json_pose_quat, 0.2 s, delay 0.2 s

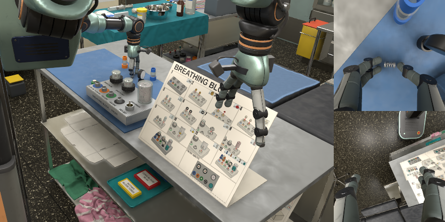R 410 -385 363, 0 0 -100, 0 100 0, 126, tips 0 -75 146, 12 74 147, -12 74 147. L 452 593 23, 0 0 -100, -45 -89 0, 34, tips 0 26 145, 12 -25 147, -12 -25 146. Base. Camera 40 -907 736, 32 80 -51, 94 -34 6
{"right": {"position": [0.410, -0.385, 0.363], "rotation": [0.001, 0.000, -1.000, 0.000], "gripper": 0.126, "thumb": [0.000, -0.075, 0.146], "index": [0.012, 0.074, 0.147], "middle": [-0.012, 0.074, 0.147]}, "left": {"position": [0.452, 0.593, 0.023], "rotation": [0.001, -0.973, 0.232, 0.001], "gripper": 0.034, "thumb": [0.000, 0.026, 0.145], "index": [0.012, -0.025, 0.147], "middle": [-0.012, -0.025, 0.146]}, "base": [0.000, 0.000, 0.000]}

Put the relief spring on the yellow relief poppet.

{"left": {"position": [0.451, 0.592, 0.021], "gripper": 0.028, "thumb": [0.000, 0.021, 0.145], "index": [0.012, -0.020, 0.147], "middle": [-0.012, -0.021, 0.146]}}
